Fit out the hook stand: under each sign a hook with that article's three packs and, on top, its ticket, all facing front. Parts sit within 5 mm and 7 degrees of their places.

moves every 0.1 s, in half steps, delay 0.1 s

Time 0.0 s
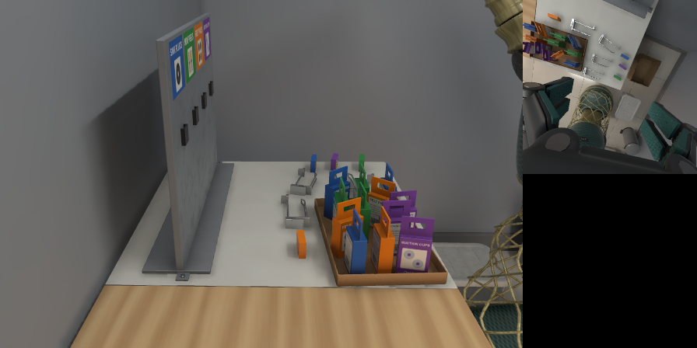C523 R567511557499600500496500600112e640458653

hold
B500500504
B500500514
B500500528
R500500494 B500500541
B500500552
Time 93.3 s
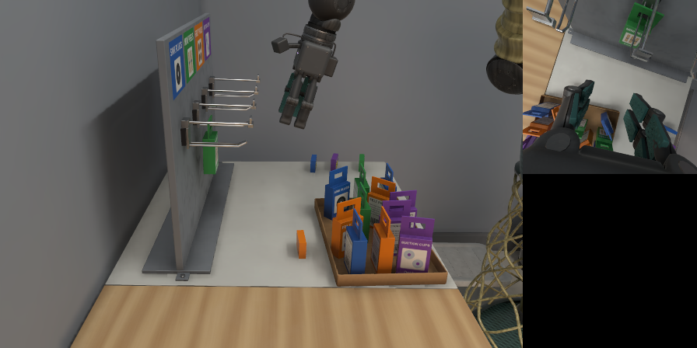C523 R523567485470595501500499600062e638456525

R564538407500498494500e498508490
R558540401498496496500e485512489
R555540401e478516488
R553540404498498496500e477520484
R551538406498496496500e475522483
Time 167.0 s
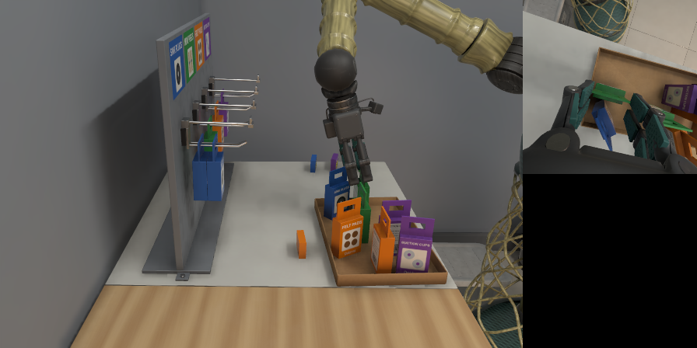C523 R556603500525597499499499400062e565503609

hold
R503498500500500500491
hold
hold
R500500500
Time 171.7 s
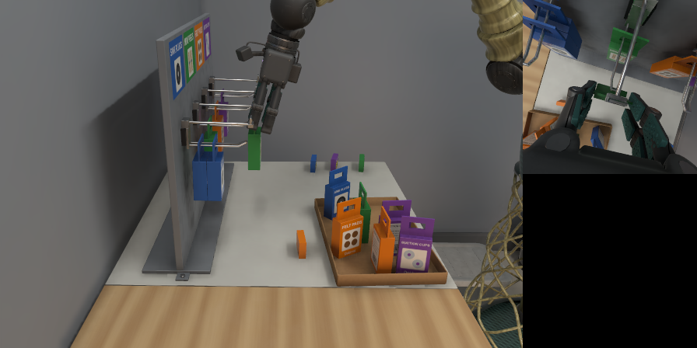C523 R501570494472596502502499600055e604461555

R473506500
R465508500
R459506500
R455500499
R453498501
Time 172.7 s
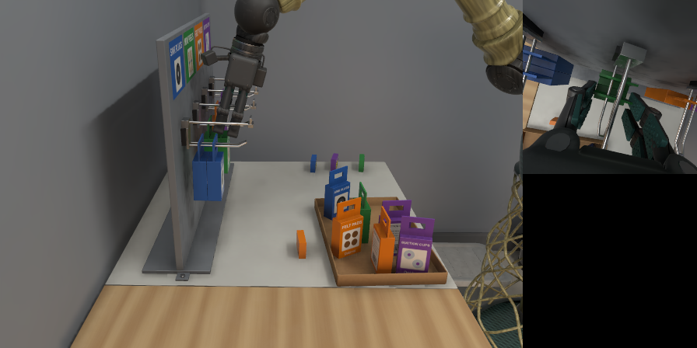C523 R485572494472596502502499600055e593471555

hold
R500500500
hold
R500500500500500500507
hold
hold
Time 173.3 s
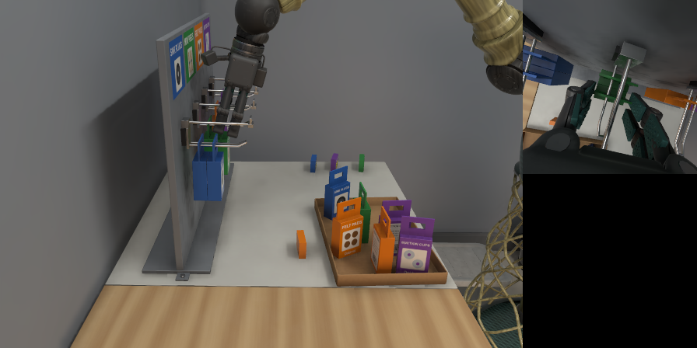C523 R485572494472596502502499600062e593471555

hold
hold
hold
hold
R523494499
R550488499
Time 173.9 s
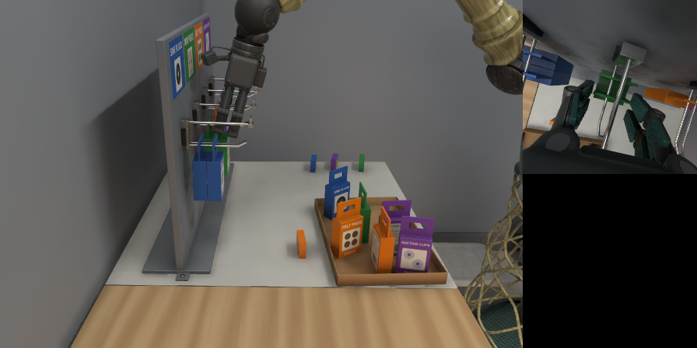C523 R485572494472596502502499600062e593471555

R583480498
R610476495
R620478491
R624488486500498497500
R622506477500498494500
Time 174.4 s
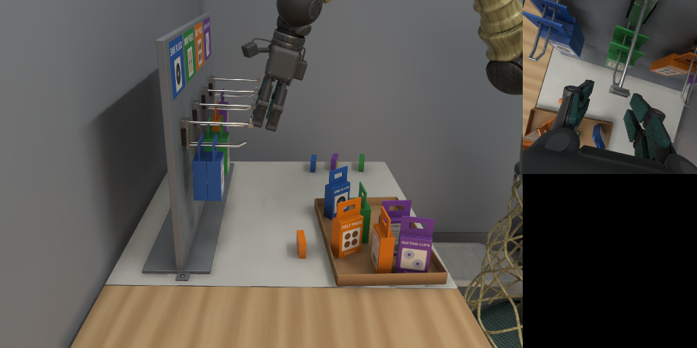C523 R511568493471596501501499600062e614454555

R617524464500498492500e550476487
R611540453501498490500e534488477
R607548449500498489500
R601550449498498490500
R593546452500498492500
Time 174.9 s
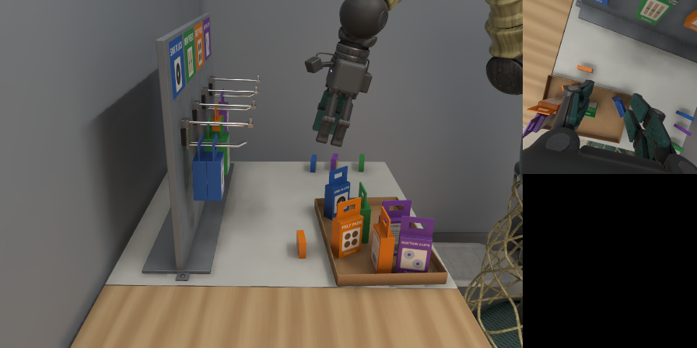C523 R542577481478598500499499600062e625451548

R580542460500498492500
R561538469
R536534482498498496500
R515528492
R504518498
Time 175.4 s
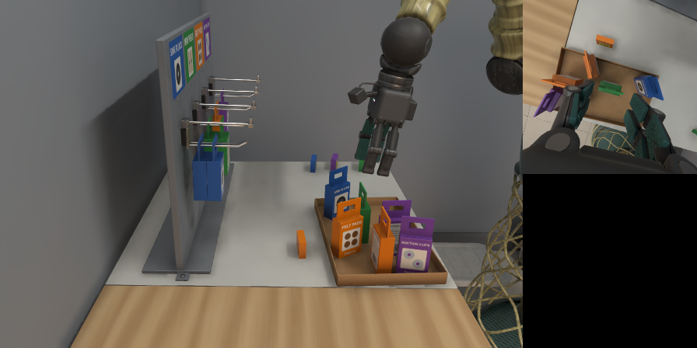C523 R558587473482598500498500600062e628452540

hold
hold
hold
hold
hold
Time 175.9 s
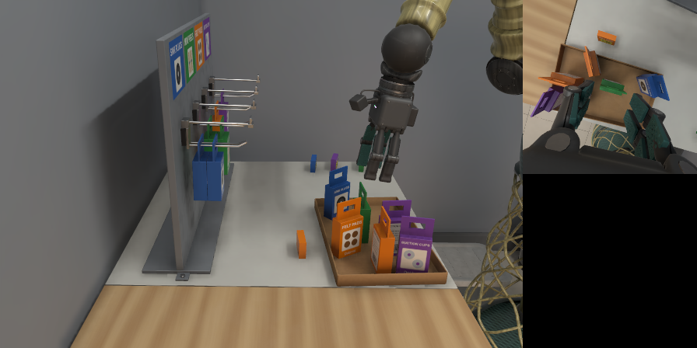C523 R558589473483598499498500600062e627453540

hold
R502516504e490506499
R500536508
R499546507
R499544501
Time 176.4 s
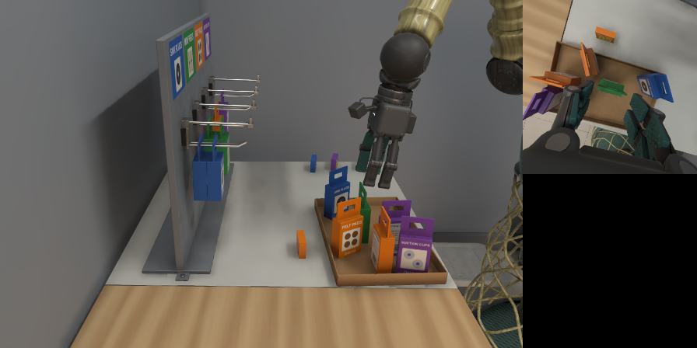C523 R558595474483598499497500600062e625455538

R501542501
R500536503
R500522503
R500506500
hold
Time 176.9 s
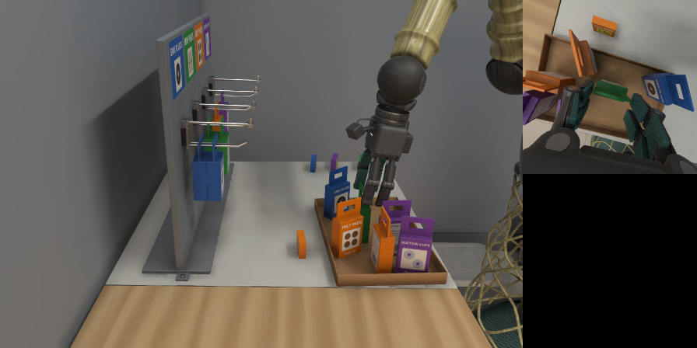C523 R558603474483598499498500600062e622458534

R501498499499500501490
hold
hold
hold
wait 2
R500482500
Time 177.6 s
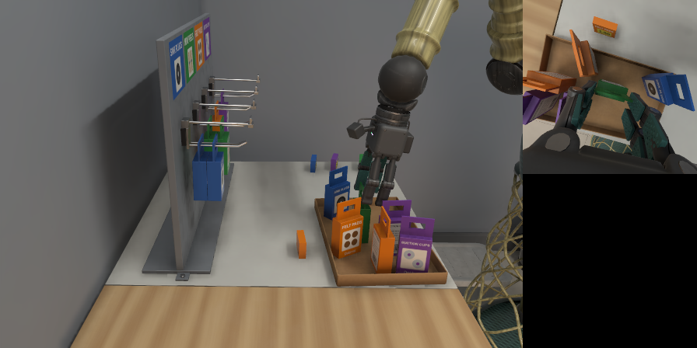C523 R558603474482598499498501600055e623458534

R499460501
R490434505
R476420511e506474546
R451424523501502499500e489480553
R428438534501504499500e474492549
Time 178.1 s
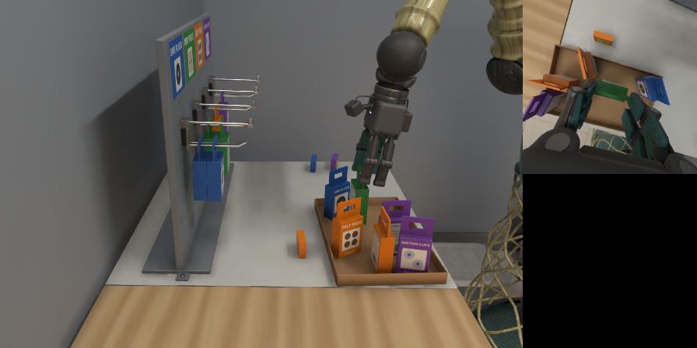C523 R554588476482598499498501600055e624452545

R414448540500504500500e467500548
R411452543501504501500e462504544
R408452543501504501500
R410454542500504500500
R411460538500504500500
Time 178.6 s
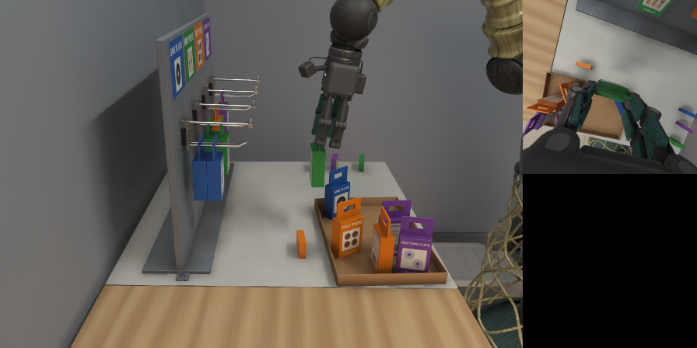C523 R533575486483598500501500600055e616453555

R418466530
R429478519501502501500
R440490510
R459496503
R475498501
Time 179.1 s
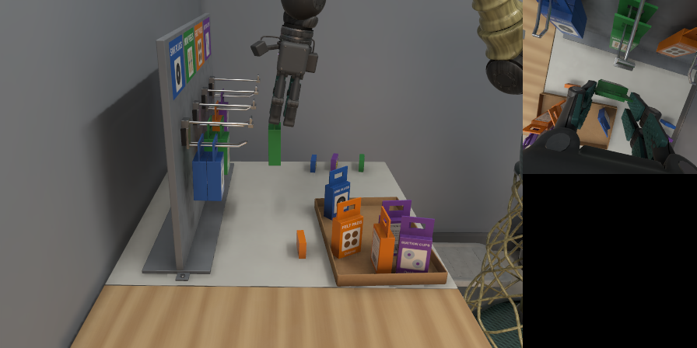C523 R511567494483599501504500600055e605459560

R489498500
R497500500
hold
hold
hold
R493504496499500501500
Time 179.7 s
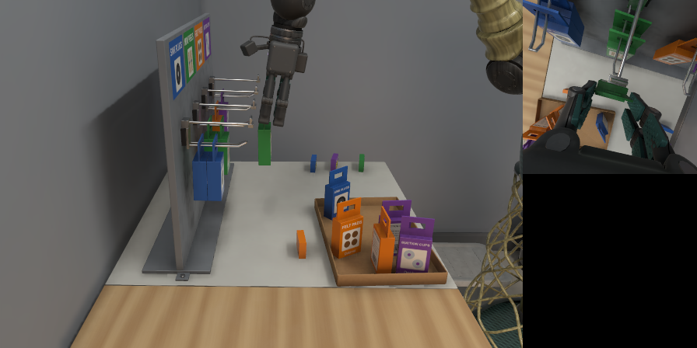C523 R508567494483598501503500600055e604459560

R483508495
R479510497499500501500
R477508498
R477504501
R477502501
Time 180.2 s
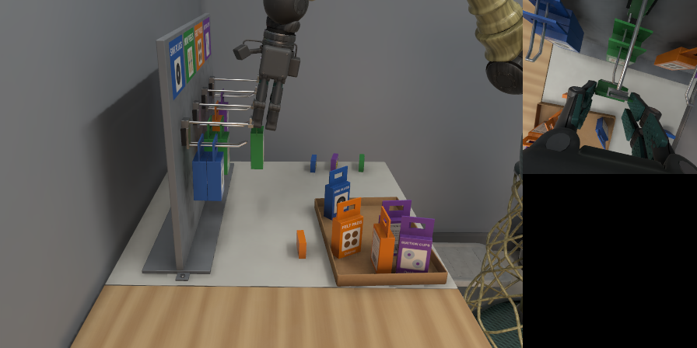C523 R504569494482598500503501600055e601462559

R473506500
R472508501e476520502
R469506501
R470504500
R480504498
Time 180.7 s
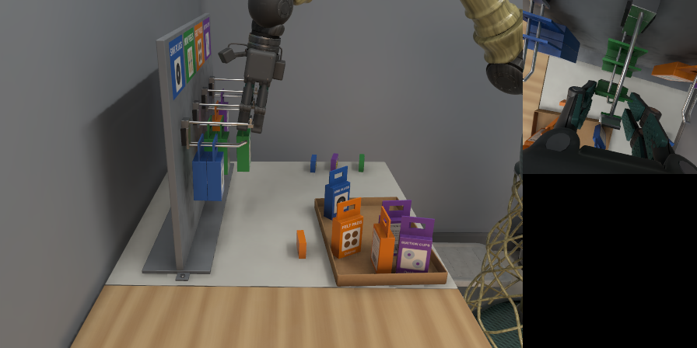C523 R495571494482598500503501600055e594468559

R490506499
hold
R500500500
hold
hold
R501498499500500500507
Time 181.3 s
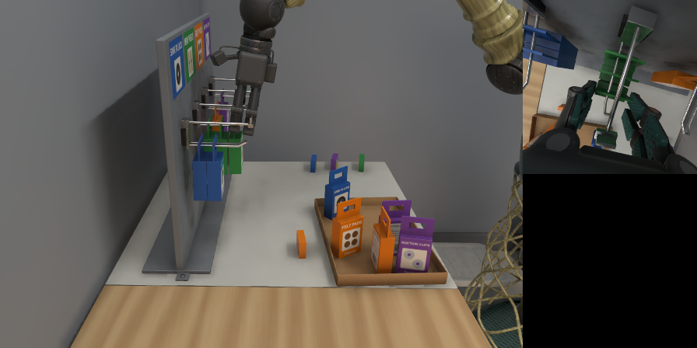C523 R493572494482598500503501600055e593469558

hold
hold
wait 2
R500500500
hold
hold
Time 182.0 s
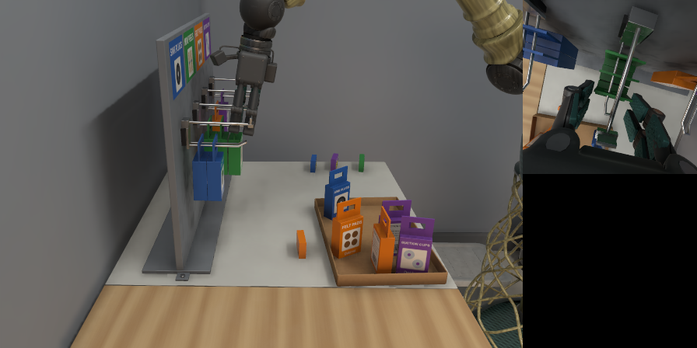C523 R493572494482598500503501600062e593469558

hold
R521496501
R545490498
R576482494500496500500
R600478489500488500500
R608482477500468500500
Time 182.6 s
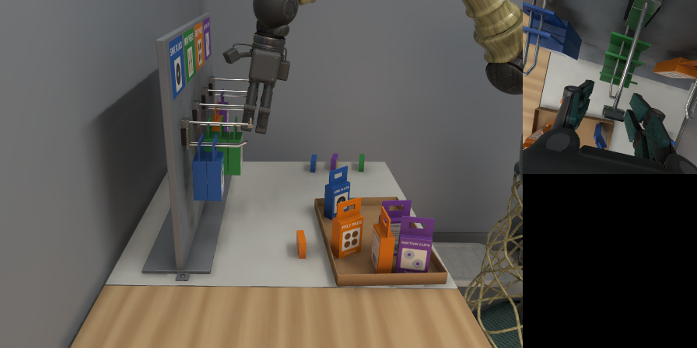C523 R505570493482598499501501600062e603460560

R606486462500446503500e533464544
R599498452500428503500
R594506448499420501500
R593514447497418500500
R593522447497416500500
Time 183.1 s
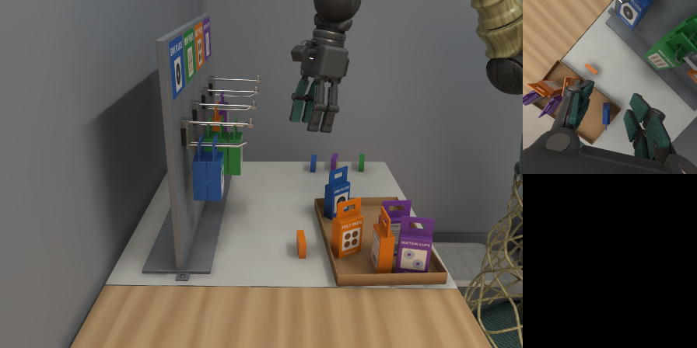C523 R533569481482598488445500583062e606455572

R591532445496418502500e451530542
R591540445496418502500
R588548448496420499500
R580550451496428499500
R565548462496442499500
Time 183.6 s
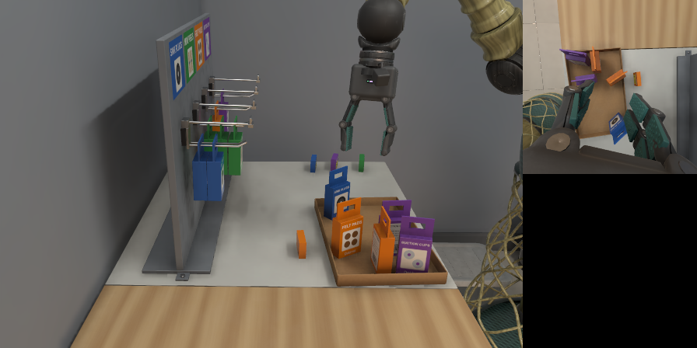C523 R555578468493597477404499529062e596462578

R550542472496456499500
R529536483499474499500
R512530492499488499500
R504516496
hold
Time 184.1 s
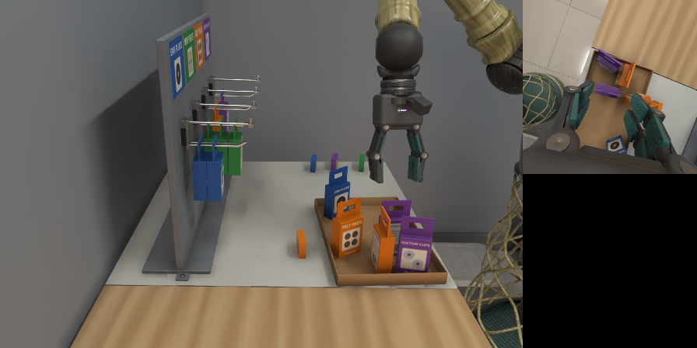C523 R567589461502597474400500493062e587471576

hold
hold
R500500500
hold
hold
R501512501500498500500e492510500
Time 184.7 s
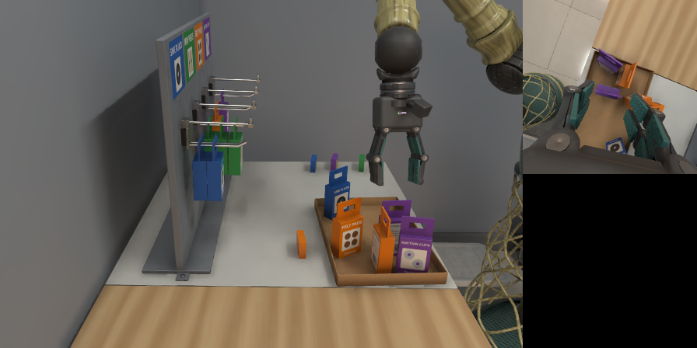C523 R567589461502597474400500494062e587471576

R501526501e486516498
R500534503500498500500e487514491
R501536501500498500500
R503536500
R501534499
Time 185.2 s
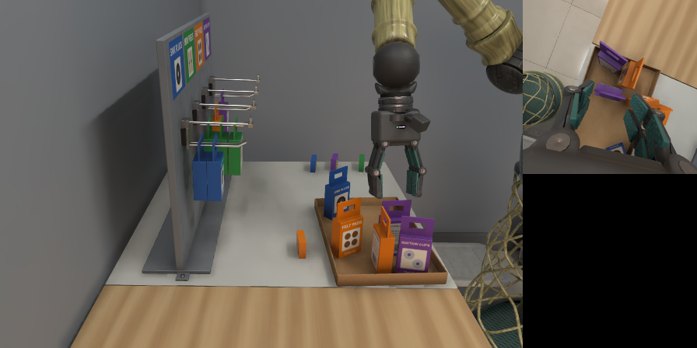C523 R567598462502597474400500492062e584475574

R500530500
R501526501
R501514501
R500504500
hold
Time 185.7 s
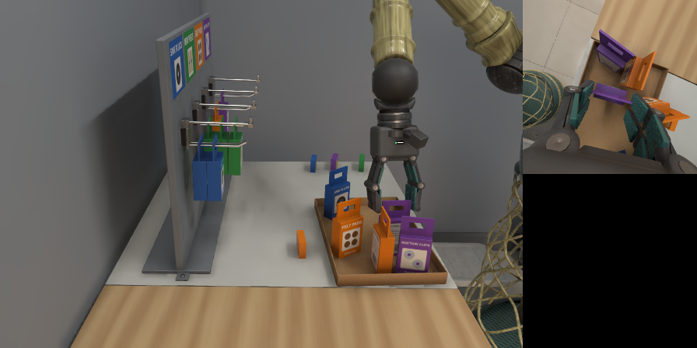C523 R567603462502597474400500492062e582476571

R501500499500500500491
hold
hold
hold
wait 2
R500478500
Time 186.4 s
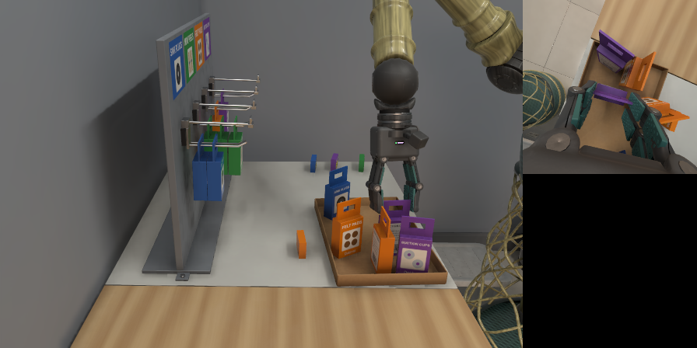C523 R567603461502597474400500492055e582476571

R499452501
R499418504
R499396513500506500500e526466551
R492402539500520500500e539456563
R482420567500534500500e552446570
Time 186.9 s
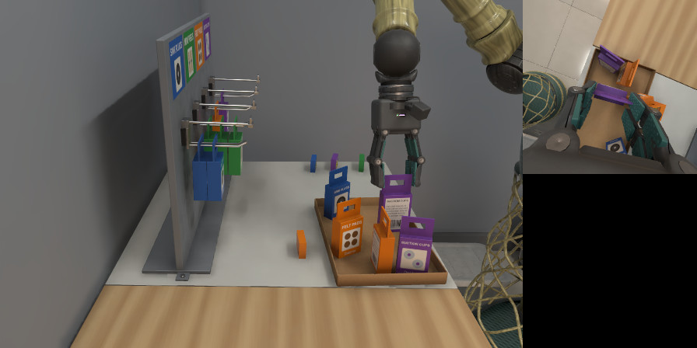C523 R566585464501596474400500496055e589468583

R474438593500546500500e562442574
R468452606500556500500e571442571
R464462610503558500500e571448562
R457466612503558500500e573452554
R451472612503558500500e571458544
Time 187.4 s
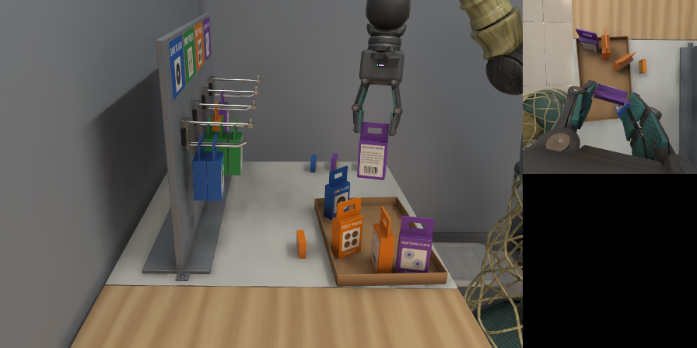C523 R558570491489596476409500542055e608453601

R447476611501556501500e565464533
R441482611501556501500e558468523
R438488609503556500500e547474511
R432492606503554500500
R426496604503552500500
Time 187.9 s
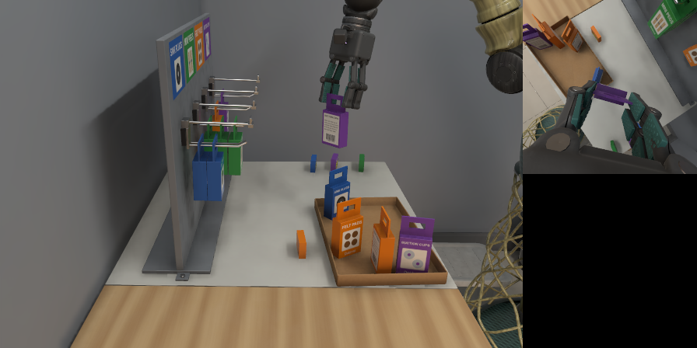C523 R543565521479596484443501582055e622446609

R422502602503552500500
R421508598503550503500e502496480
R422510594503548503500
R426510587503544500500
R435508571501536501500
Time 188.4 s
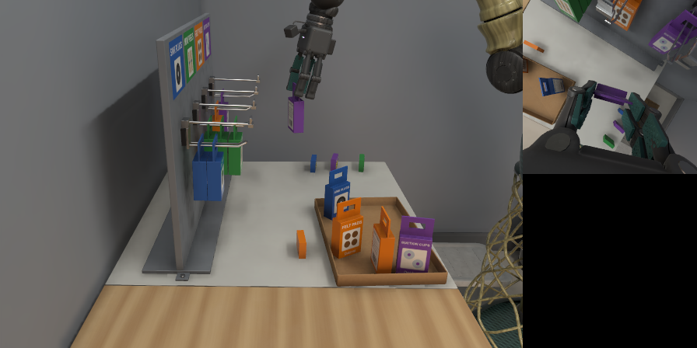C523 R523566549475597495486501599055e621446606

R444508555501528501500
R456504533501516501500
R468502514501506501500
R483500504
hold
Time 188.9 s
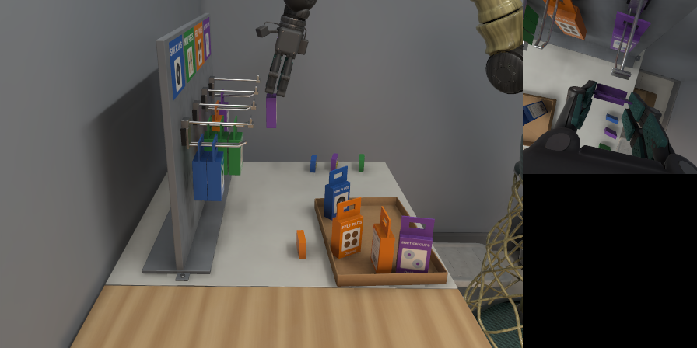C523 R510567559475597500504501600055e616448603

R501498499501500501500
hold
hold
hold
R500498500
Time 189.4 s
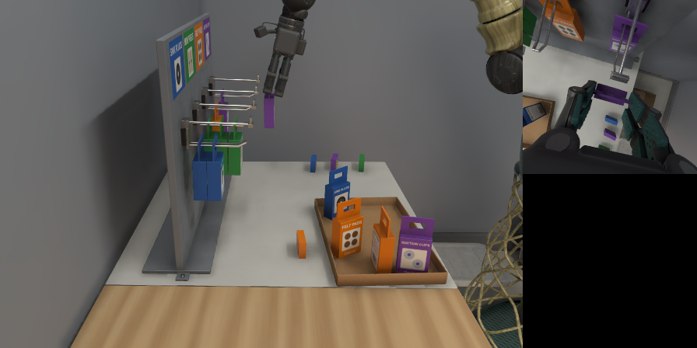C523 R510567559474597501504500600055e617448602

hold
R499500499
R487506499501498501500e489508500
R474512498503496503500e479512497
R472514498
R476510500
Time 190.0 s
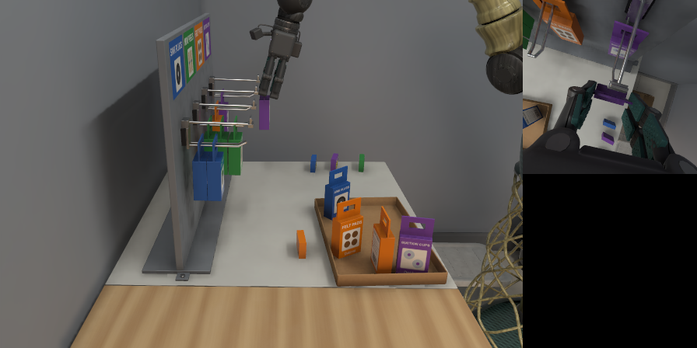C523 R505569559473596501502499600055e613450602

R479504499
R479502499
R474504498
R469506498
R465506500
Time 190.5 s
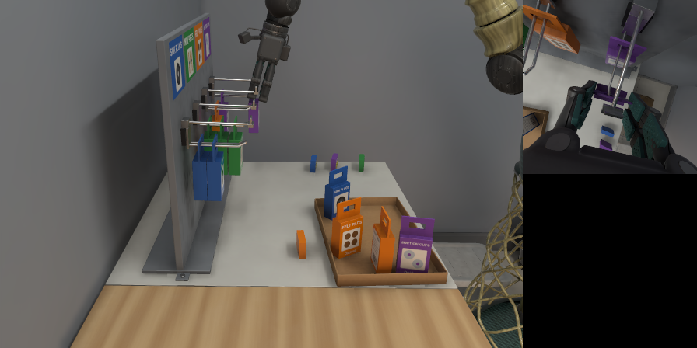C523 R498571559473596501502499600055e607454601

R456504500
R453500501
R456500500
R470500500
R487504499
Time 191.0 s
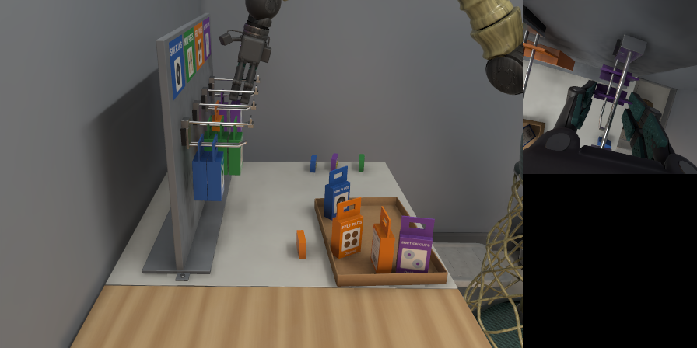C523 R487572559474596501502499600055e599459600

R499502499500500503500
hold
hold
R500498500
hold
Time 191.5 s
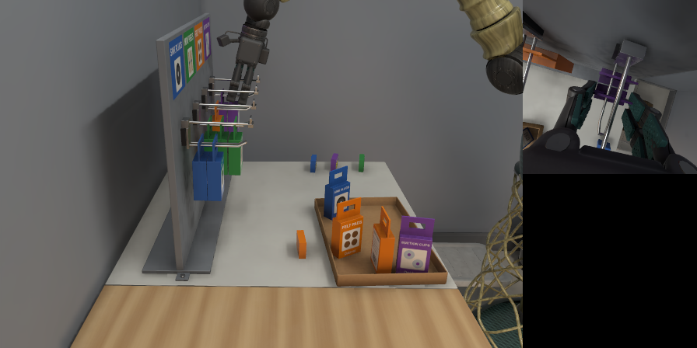C523 R487572559472596501502499600055e599459599

hold
R501498499500500500507
hold
hold
hold
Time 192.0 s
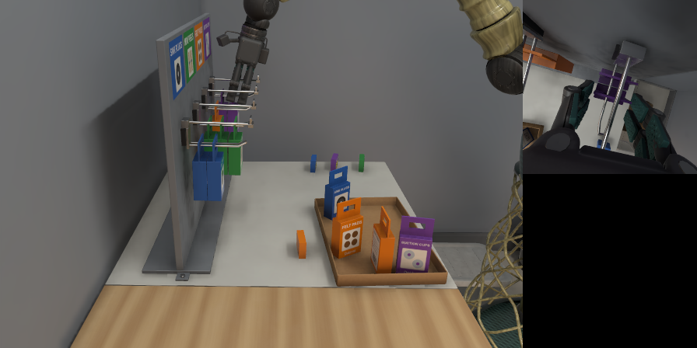C523 R487572559473596501502499600062e599459599

hold
hold
hold
R521494501
R547490499e532478513
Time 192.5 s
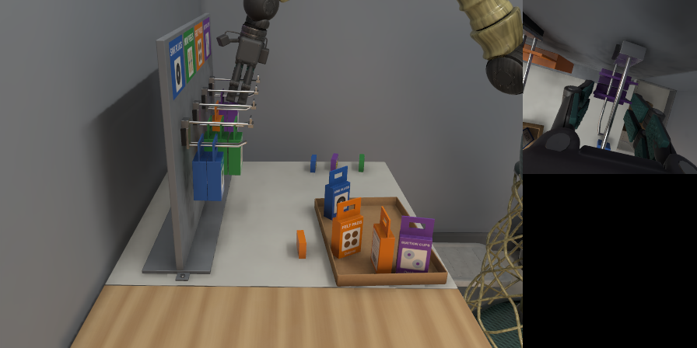C523 R488572559473596501502499600062e600458600

R579480497
R606476494
R617474491
R617476480500506497500
R600484453500518497500e574458452
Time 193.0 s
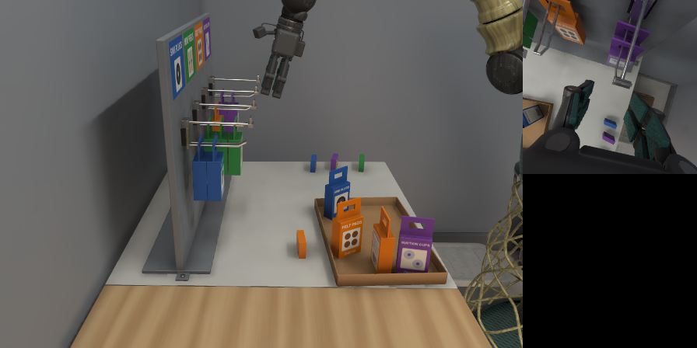C523 R515566557472596501504500600062e621446600

R580492424501530499500e559470410
R565500400500538497500e547482378
R555508387500542497500e538494364
R549520388499544499500e530506361
R548528389499542499500e528516366
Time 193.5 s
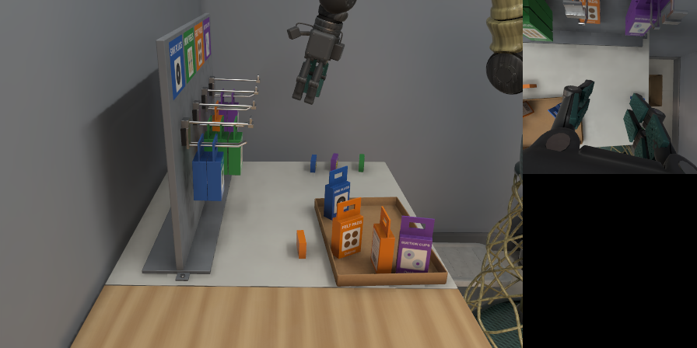C523 R532567531475596511538500592062e634442567

R548538392499542499500e526524372
R548546395499540499500e522532379
R544552402499536499500e517536390
R539552413499534499500e513538403
R531548431499528499500e510536422
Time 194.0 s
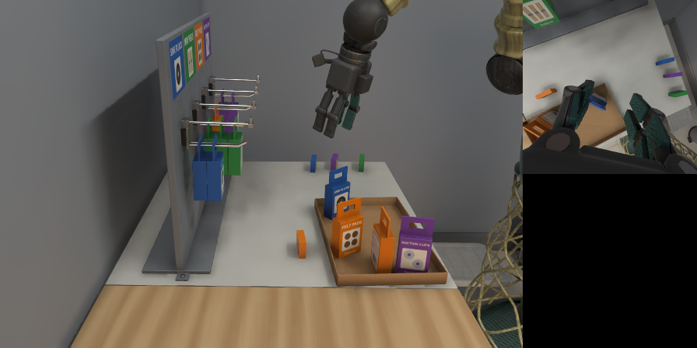C523 R544580503481597518569500572062e639451534

R525544447500520500500e505530442
R513534468499512501500
R505528488e484510494
R501516499
R501504501499500499500
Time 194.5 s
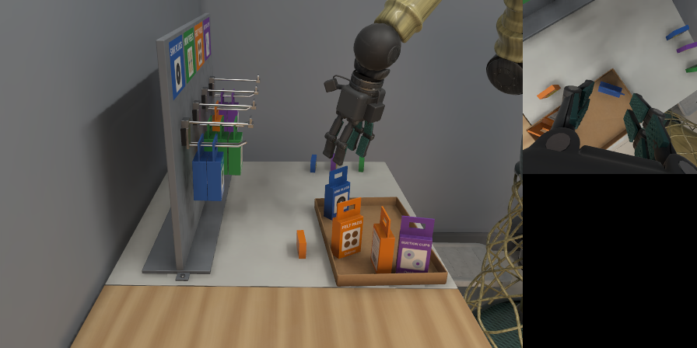C523 R547589495483597520577500564062e638456525

R501498499
hold
hold
hold
hold
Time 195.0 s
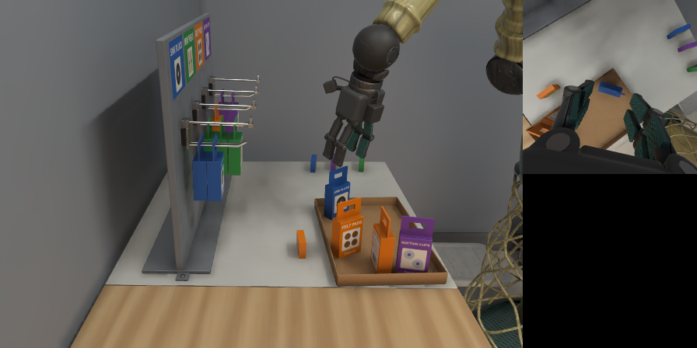C523 R547589495484597520577500564062e638456526

R500512503
R499524507501502501500
R499534507500504503500
R500536506
R500534503
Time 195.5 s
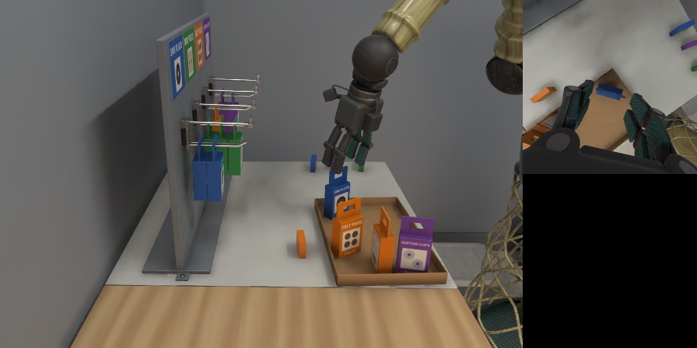C523 R547596496483596520578501563062e636458523

R499532501
R499532501
R501526501
R501514501
hold
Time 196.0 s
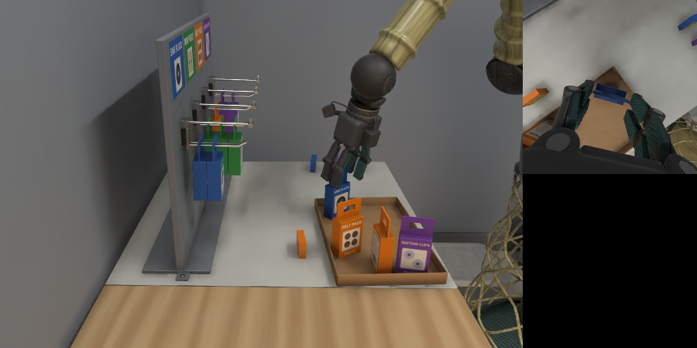C523 R547603497483596520578501563062e633462520

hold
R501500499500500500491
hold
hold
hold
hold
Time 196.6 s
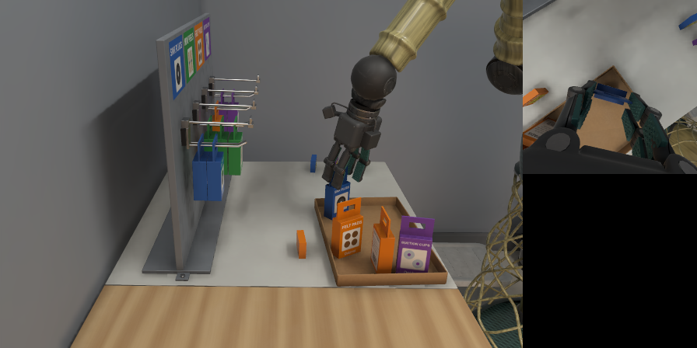C523 R547603497483596520578501563055e633462520

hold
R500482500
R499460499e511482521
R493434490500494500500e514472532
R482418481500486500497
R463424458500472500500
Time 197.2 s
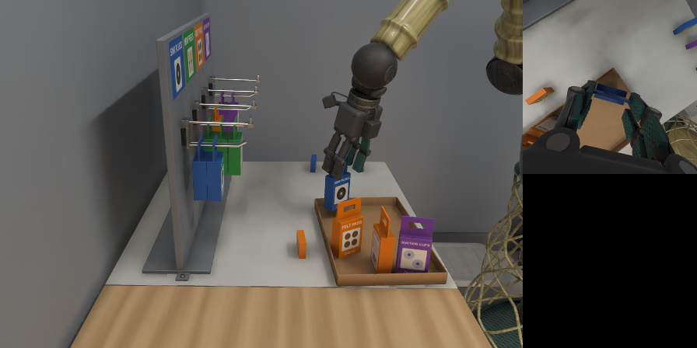C523 R546593495482596519576501566056e636456526

R446438437501458499500
R436450425501450499500
R433454422500446500500
R433454422499444501500e433516534
R433454422497444500500e428522534
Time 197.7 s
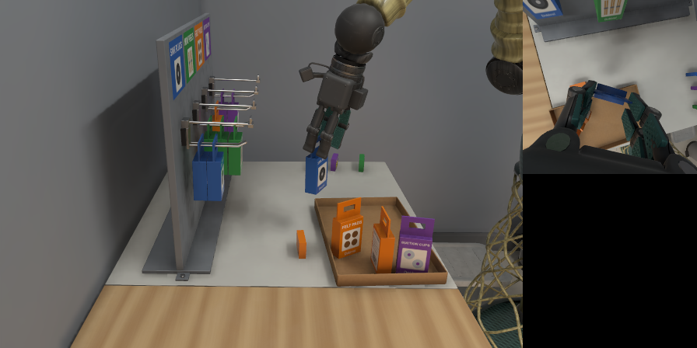C523 R530576477476596511541500591055e623458533

R431460431497452500500e432528524
R433468443499460501500e435532514
R438478462499472501500
R444488478499484501500
R457496493
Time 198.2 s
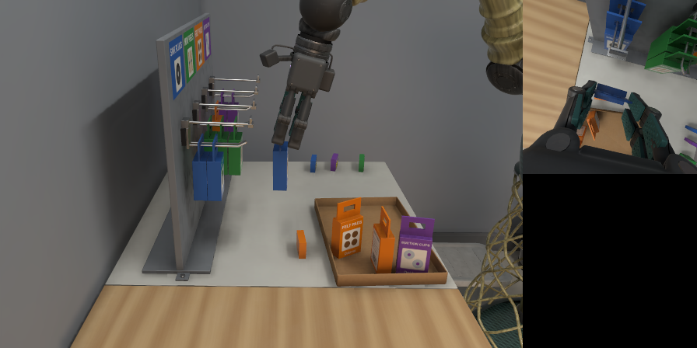C523 R512567462474597501505500600055e607467537

R472500498
R487500499
hold
hold
hold
